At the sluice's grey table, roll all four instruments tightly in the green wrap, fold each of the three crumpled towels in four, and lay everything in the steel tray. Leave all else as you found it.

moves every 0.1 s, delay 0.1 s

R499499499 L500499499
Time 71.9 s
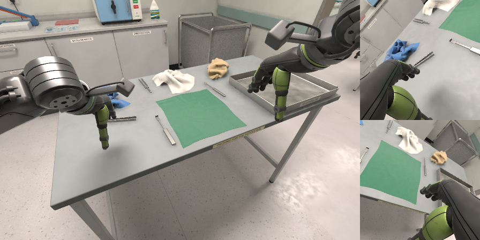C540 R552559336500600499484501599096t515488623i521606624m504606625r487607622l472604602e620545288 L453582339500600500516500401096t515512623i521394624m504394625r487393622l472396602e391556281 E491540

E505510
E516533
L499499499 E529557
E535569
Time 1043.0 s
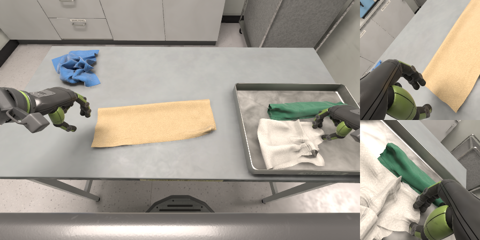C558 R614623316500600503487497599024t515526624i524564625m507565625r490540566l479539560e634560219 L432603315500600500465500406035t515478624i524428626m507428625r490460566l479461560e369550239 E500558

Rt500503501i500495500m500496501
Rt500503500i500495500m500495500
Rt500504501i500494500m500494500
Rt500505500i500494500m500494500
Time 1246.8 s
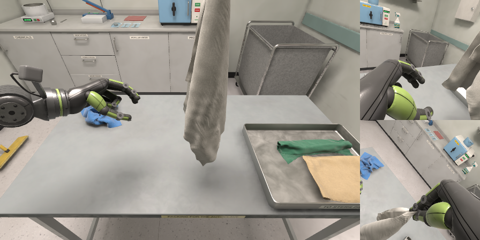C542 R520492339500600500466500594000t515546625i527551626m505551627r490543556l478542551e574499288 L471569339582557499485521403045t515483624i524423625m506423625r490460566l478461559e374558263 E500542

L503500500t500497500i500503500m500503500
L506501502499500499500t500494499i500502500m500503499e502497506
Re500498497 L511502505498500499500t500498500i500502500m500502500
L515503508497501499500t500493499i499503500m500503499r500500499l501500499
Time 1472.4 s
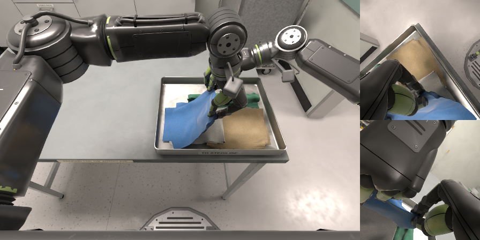C555 R525595347460591500409460501000t515535625i523549625m507551627r490543556l478542551e613566291 L525595322461592501408461501000t513464625i517449626m506450626r490457556l478458551e449544316 E500555

R476476499500500495500 L476476499499499495500
R476476499500500495500e486482516 L476477499499500495500
R475477499500500494500e484480516 L475478499500500495500
R474478499500500494500e481479517 L474479499500500494500
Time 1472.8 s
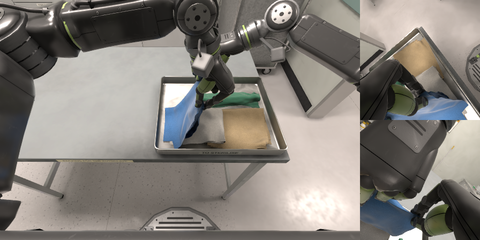C555 R515585347467594500406467501000t515535625i523549625m507551627r490543556l478542551e608558297 L516585322468595500405468501000t513464625i517449626m506450626r490457556l478458551e436540315 E500555

R473478499501500493500 L474479499500500493500e466499491
R473481499500500493500 L473482499499500493500e467500490
R472478499500500493500 L473479500500500492500
R473482499500500492500 L473481499500500492500
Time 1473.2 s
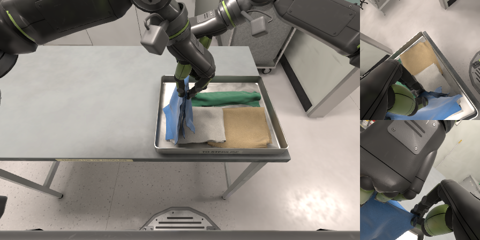C555 R504575347477597500403477501000t515535625i523549625m507551627r490543556l478542551e599547304 L505575322479598500402479501000t513464625i517449625m506450626r490457556l478458551e422539311 E500555

R475478499500500492500 L475479499500500493500
R478476498500500493500 L478477499499500493500
R481474498500500493500 L481475499499500493500
R483474498501500493500 L483474499500500494500
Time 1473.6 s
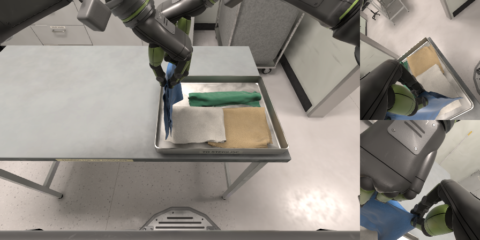C555 R495566347489599500401489501000t515535625i523549625m507551627r490543556l478542551e587537309 L495566322491600500400491501000t513464625i517449625m506450626r490457556l478458551e410540306 E500555

R485475498501500494500 L485476499500500494500
R488479498500500495500 L488479499500500495500
R492485499500499497500 L492485499500500497500
R495490499500499498500 L496490499500500498500
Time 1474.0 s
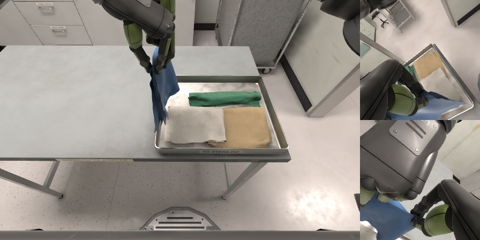C555 R489556347498600500400498501000t515535625i523549625m507551627r490543556l478542551e577529311 L489556322499600500400499501000t513464625i517449625m506450626r490457556l478458551e404540302 E500555

R499495499 L499495499
Le499497499
hold
R501499499
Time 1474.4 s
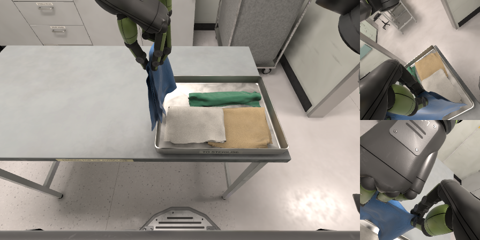C555 R488555347499600500400499500000t515535625i523549625m507551627r490543556l478542551e574527311 L489555322500600500400500501000t513464625i517449625m506450626r490457556l478458551e402539301 E500555

L501499499
hold
B500502500
B500509500
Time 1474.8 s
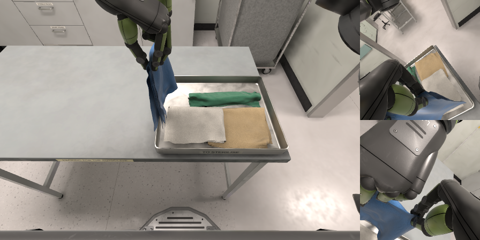C555 R488555347499600500400499500000t515535625i523549625m507551627r490543556l478542551e574527311 L489555322500600500400500501000t513464625i517449625m506450626r490457556l478458551e402539301 E500555

B501518500
B501527499
L495500499500500499500 B501536499
L496500499 B501544499
